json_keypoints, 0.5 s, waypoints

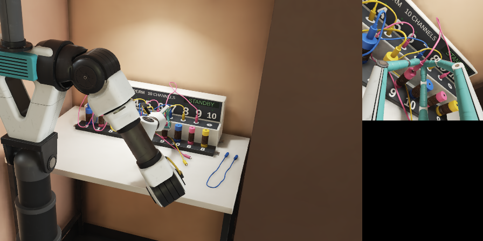R 640 -243 138, 97 -1 -23, 4 -98 21, 6, tips 0 -13 198, 4 6 196, -4 6 198. Base. Camera -886 -646 864, 88 19 -43, 25 -97 8
{"arm": {"points": [523.7, -242.3, 165.8, 639.8, -230.9, 135.0, 640.8, -255.8, 140.2], "thumb": [0.0, -13.4, 197.7], "index": [3.9, 5.6, 196.0], "middle": [-4.5, 5.7, 197.6]}, "base": [0.0, 0.0, 0.000]}

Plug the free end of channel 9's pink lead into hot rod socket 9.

{"arm": {"points": [523.2, -242.4, 152.6, 639.0, -221.9, 120.1, 640.8, -264.9, 129.1], "thumb": [0.0, 11.8, 187.6], "index": [-19.4, -11.0, 183.2], "middle": [21.1, -14.0, 182.4]}}
